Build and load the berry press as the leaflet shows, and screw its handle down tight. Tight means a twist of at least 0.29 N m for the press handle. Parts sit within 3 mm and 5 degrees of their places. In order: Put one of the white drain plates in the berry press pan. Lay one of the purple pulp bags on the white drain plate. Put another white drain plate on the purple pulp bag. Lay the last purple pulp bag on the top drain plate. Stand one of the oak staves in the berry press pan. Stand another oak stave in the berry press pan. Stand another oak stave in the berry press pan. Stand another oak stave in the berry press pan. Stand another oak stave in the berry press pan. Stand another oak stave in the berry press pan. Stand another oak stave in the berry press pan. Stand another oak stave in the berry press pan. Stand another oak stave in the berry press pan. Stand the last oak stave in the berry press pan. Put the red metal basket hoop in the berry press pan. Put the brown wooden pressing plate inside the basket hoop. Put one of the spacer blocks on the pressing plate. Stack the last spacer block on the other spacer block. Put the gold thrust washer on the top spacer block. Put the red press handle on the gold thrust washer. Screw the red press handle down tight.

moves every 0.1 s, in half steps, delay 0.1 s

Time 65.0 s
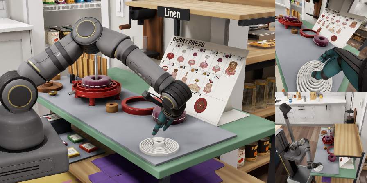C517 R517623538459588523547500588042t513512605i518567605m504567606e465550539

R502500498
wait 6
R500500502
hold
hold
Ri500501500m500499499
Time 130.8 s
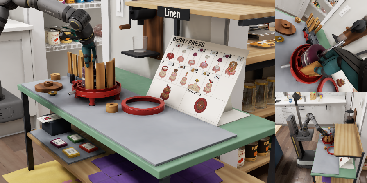C517 R450596644499600497530504595007t513526605i518546606m504546606e374528643

R500504500t500499500i500501500m500502500
R500482500t500498500i500502500m500503500
R496458503500502500500t500497500i500503500m500503500
R480448512500504500500t500495500i500507500m500507500
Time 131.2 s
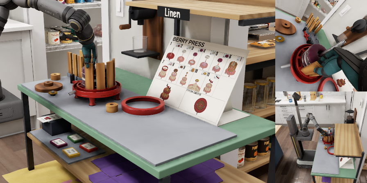C517 R450594644499600497530504595012t513524605i518548606m503549605e373528642

R461456528500508500500t500493500i500512500m500510500
R443470552500516500500t500496500i500510500
R435482572500522502500t500500499
R438492596500528502500e430480341
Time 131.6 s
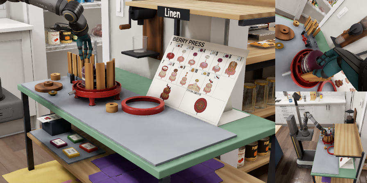C517 R442587651499600496537504593027t513519605i518559606m503558606e360521631

R446496617502532500500i499500499
R455496633502536498500
R459496641502538498500
R463504642502536500500
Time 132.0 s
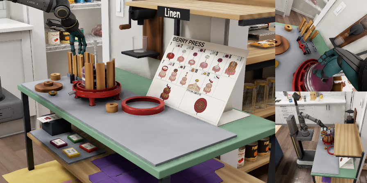C517 R434587671498600497554504584026t513520604i517559605m503559606e354521616

R469512643500534500500
R478520645502532500500
R484526644502528500500
R492532644502524502500
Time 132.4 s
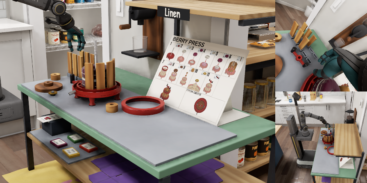C517 R429590695498600497569504572026t513520604i517559605m503559606e356521628

R498536643502522502500
R503538636502520500500
R503536628502518500500
R504542603502516500500
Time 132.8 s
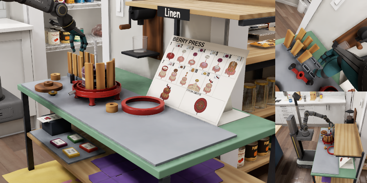C517 R429596718497600498577504564026t513520604i517559605m503559606e358525648

R504554573
R504560540500506500500
R503556516t499499500m500499499
R503542504t499504500i500496500m500494499
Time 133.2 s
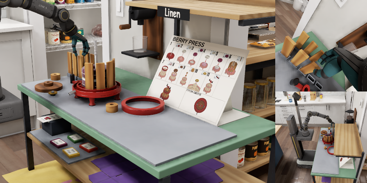C517 R429605728497600498580504560026t513520604i517559605m503559605e359531658

R502526500m500495500
Ri500496500m500496500
Rt500503500i500496500m500496500
Rt500503500i500496500m500495500
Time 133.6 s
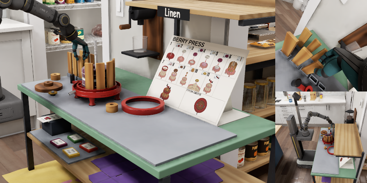C517 R429608728497600498580504560017t512524604i517554605m504553605e360532659

Ri500495500
Rt500503500i500495500m500495500
Rt500503500i500495500m500495500
Rt500503500i500495500m500495500
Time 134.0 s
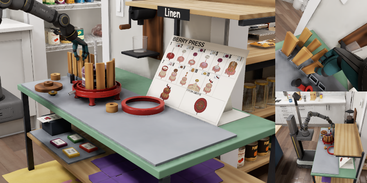C517 R429608728497600498580504560008t513527604i517548605m503547605e360532659

Rt500499500i500495500m500501500
Rt500502499i500499499m500499499
R502494498t501504499i500499499
R502474498t501506499i500499499m500498499
